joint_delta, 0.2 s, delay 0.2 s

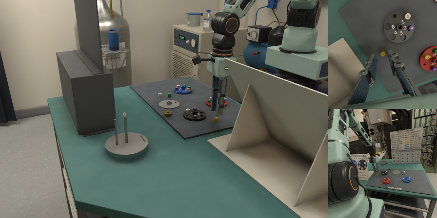R joints -28 40 -19 104 18 39 12, 513 107 66, 1 -1 -100, -23 -97 1, 29. Torso joints 445. Base. Camera 1083 847 470, -40 -82 -41, -90 44 0

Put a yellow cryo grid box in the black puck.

R501506499496507503515500 T501 B500500500
